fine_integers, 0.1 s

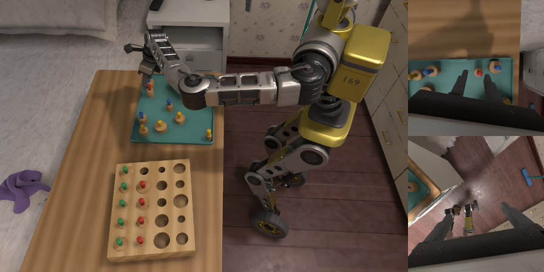R 379 -270 249, 0 0 -100, 0 -100 0, 110. L 616 202 108, 30 6 -95, 18 -98 0, 36. Base. Camera 13 878 923, 28 -53 -80, -89 -46 -1
37949,-27006,24947,31407,-18,16,11000,61613,20230,10848,-30617,-2768,-4752,3639,0,0,0

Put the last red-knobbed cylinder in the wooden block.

37942,-26980,24956,31414,-19,12,11000,62159,19170,9747,-30667,-2444,-4794,3639,-1,8,-1
